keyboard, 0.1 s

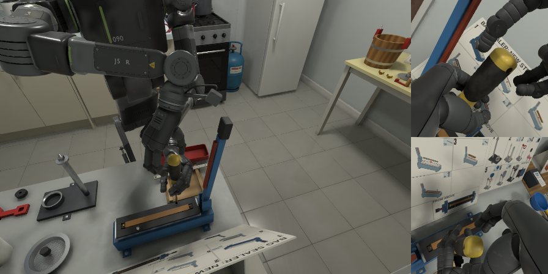R -91 389 340, 9 99 7, -63 11 -77, 58, tips 15 10 124, 24 83 125, 7 83 125, -10 40 66, -21 39 59. L -104 470 310, -30 17 -94, -95 0 30, 8, tips 15 -35 125, 23 -58 125, 6 -58 125, -10 -40 66, -21 -39 59. Base. Camera 659, -1 68 74, 100 1 0

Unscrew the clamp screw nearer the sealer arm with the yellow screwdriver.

R> e12 l1 x1
